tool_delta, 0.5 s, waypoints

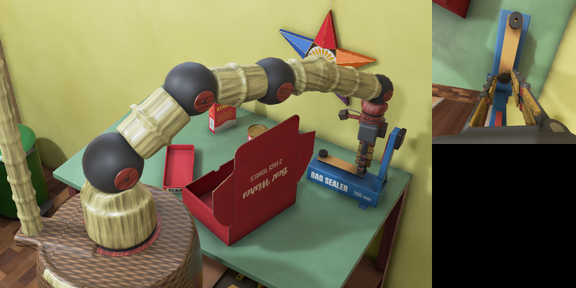R 431 1312 1460, -2 100 0, 35 1 94, 35. Base. Camera 1425, 0 64 77, 100 1 0

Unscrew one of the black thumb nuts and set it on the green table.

R500499500500501632500 B500500500
